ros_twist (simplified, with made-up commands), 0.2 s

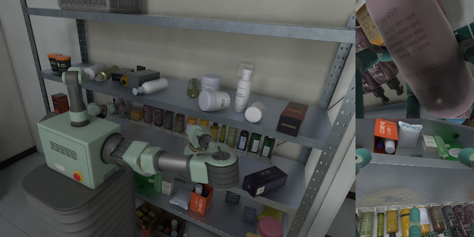R 330 -355 1099, 29 25 -92, 22 92 32, 118, tips 0 -67 147, 58 33 147, -58 34 147. L 688 373 1094, 94 -21 -25, 22 98 1, 65, tips 0 59 146, 27 -20 145, -24 -18 145. Base. Camera -478 -666 1766, 81 39 -44, 46 -89 5

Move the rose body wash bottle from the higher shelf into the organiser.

right_twist: {linear: {x: 0.000, y: 0.000, z: 0.000}, angular: {x: 0.00, y: 0.00, z: 0.00}}
right_gripper: {position: 0.118}
right_thumb: {thumb_x: 0.000, thumb_y: 0.000, thumb_z: 0.000}
right_index: {index_x: 0.000, index_y: 0.000, index_z: 0.000}
right_middle: {middle_x: 0.000, middle_y: 0.000, middle_z: 0.000}
left_twist: {linear: {x: -0.004, y: -0.008, z: 0.006}, angular: {x: 0.00, y: 0.00, z: 0.00}}
left_gripper: {position: 0.050}
left_thumb: {thumb_x: 0.000, thumb_y: 0.000, thumb_z: 0.000}
left_index: {index_x: 0.000, index_y: 0.000, index_z: 0.000}
left_middle: {middle_x: 0.000, middle_y: 0.000, middle_z: 0.000}
cmd_vel: {linear: {x: 0.000, y: 0.000}, angular: {z: 0.00}}
